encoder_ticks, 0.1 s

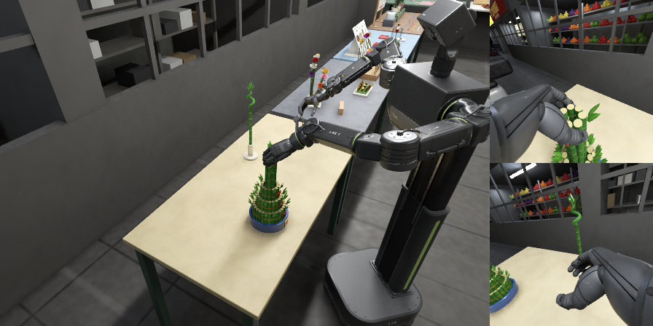R joints 81 123 -116 125 -29 4 163, 333 -425 297, 44 63 -64, 82 -58 -1, 42, tips 13 12 105, 17 66 105, 3 67 105, -11 66 102, -23 69 92. L joints 91 19 -104 89 41 -52 123, 628 -47 343, 21 -54 -82, -95 -32 -3, 38, tips 15 -12 105, 19 -61 107, 3 -63 107, -11 -75 102, -23 -75 92. Torso joints 935. Base. Camera 917 886 1022, -16 -79 -59, -98 21 -1
2965,3451,726,3476,1717,2095,3905,42,13,12,105,17,66,105,3,67,105,-11,66,102,-23,69,92,3082,2264,869,3059,2514,1454,3447,38,15,-12,105,19,-61,107,3,-63,107,-11,-75,102,-23,-75,92,935,0,0,2048

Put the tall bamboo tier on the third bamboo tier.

2964,3452,728,3477,1717,2096,3905,42,13,12,104,17,66,105,4,67,106,-11,67,102,-23,69,92,3024,2253,851,3030,2441,1482,3484,23,16,-28,103,18,-53,106,3,-55,105,-11,-75,102,-23,-77,91,935,0,0,2048
